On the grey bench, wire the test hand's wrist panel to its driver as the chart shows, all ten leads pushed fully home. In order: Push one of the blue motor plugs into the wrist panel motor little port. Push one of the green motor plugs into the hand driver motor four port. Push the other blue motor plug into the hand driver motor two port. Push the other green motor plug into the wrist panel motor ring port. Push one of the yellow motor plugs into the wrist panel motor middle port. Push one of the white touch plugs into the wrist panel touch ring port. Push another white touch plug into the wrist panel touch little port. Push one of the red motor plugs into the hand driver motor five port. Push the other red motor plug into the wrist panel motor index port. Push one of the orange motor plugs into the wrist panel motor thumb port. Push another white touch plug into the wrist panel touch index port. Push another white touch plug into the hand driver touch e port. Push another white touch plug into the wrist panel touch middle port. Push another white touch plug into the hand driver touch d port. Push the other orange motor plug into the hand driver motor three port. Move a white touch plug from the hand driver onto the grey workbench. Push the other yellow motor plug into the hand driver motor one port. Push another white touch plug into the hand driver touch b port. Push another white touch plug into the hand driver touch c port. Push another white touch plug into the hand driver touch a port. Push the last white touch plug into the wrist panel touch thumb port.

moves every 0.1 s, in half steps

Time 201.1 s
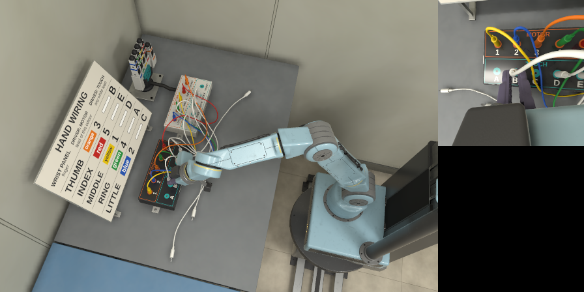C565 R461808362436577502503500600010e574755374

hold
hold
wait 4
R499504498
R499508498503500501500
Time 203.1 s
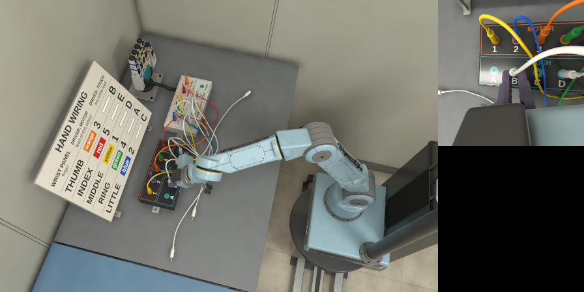C565 R461812362435576503503498600010e573755374

R497526499
R497528499
R497528499
hold
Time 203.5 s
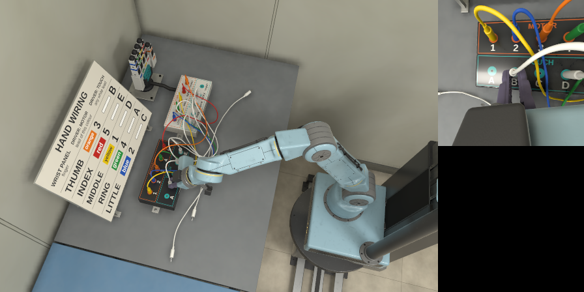C565 R461814362435576503503498600010e573755374

hold
R500508500
R500500500
R500498500
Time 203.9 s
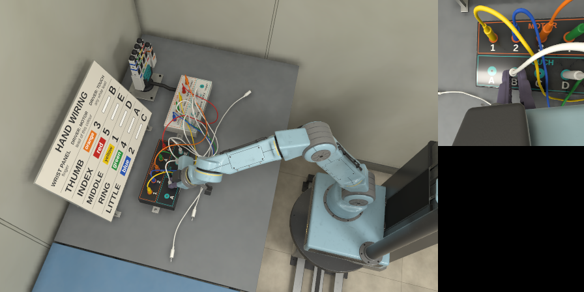C565 R461814362435576503503499600010e573755374

R502496499
hold
hold
R502496499500500500510
R502496499500500500509
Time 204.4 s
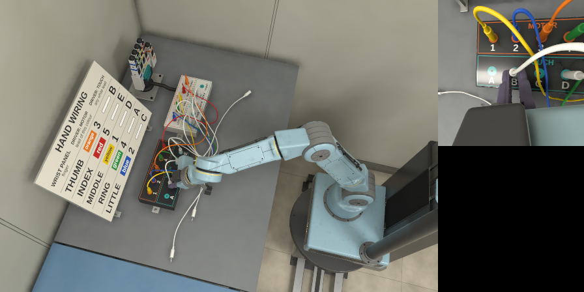C565 R461814362436576503503499600013e573755374

hold
hold
R499502498
R500500496
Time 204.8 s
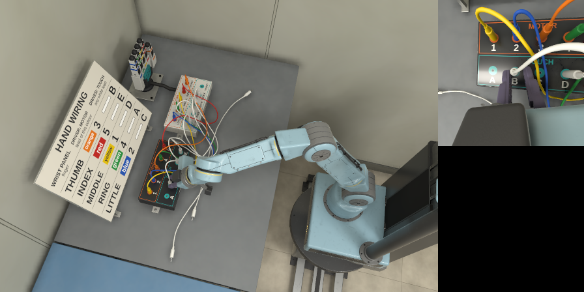C565 R461814362436576503503499600019e573755374

R509488495
R521468497
R533450498497504495500
R541438496491510491500
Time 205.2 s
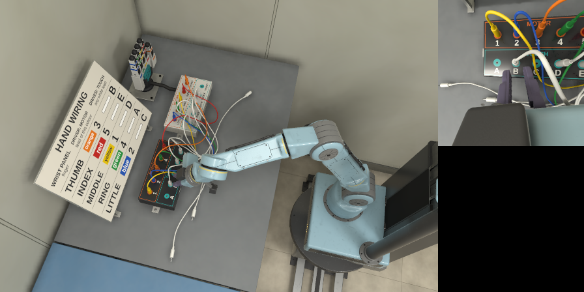C565 R467806361438578503506501600019e577752373

R546434493483516486500
R551430485475524480500
R544446471469528474500
R526472456468530472500
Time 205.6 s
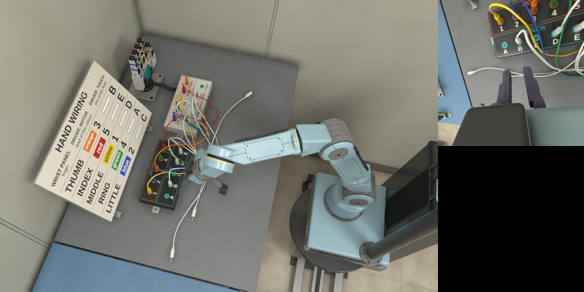C565 R476793356450587498525517595019e583749372

R514492447466532471500
R510500444466532471500
R510502444466532471500
R510502444468530472500
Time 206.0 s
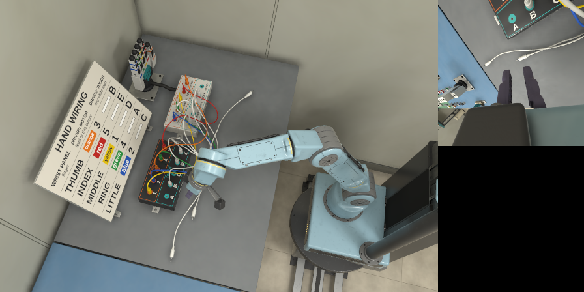C565 R478792344467593485552531580019e576753369

R507502446468532472500
R502506446466532471500
R494512453467530473500
R485516456467530473500
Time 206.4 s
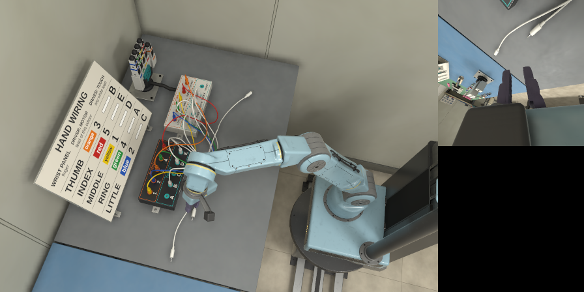C565 R479794334480593470573535559019e568759367

R477520458467530473500
R472524461467530473500
R469526460467532473500
R469528460467532473500
